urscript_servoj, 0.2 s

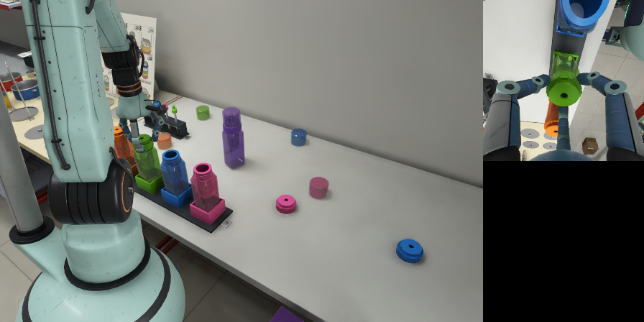R joints -40 -1 132 -7 43 -115, 237 203 162, 0 0 -100, -94 35 0, 50, tips 0 -32 145, 29 15 146, -30 17 146. Torso joints 276. Base. Camera -244 -507 671, 64 49 -59, 58 -81 -5
servoj([-0.6959, -0.0223, 2.3096, -0.1216, 0.7534, -2.0085])
rq_move(165)
set_thumb([0.000, -0.032, 0.145])
set_index([0.029, 0.015, 0.146])
set_middle([-0.030, 0.017, 0.146])
set_torso([0.276])
set_base([0.000, 0.000, 0.0000])

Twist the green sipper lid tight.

servoj([-0.6925, -0.0245, 2.3120, -0.1214, 0.7504, -1.4885])
rq_move(191)
set_thumb([0.000, -0.023, 0.142])
set_index([0.014, 0.009, 0.140])
set_middle([-0.014, 0.008, 0.141])
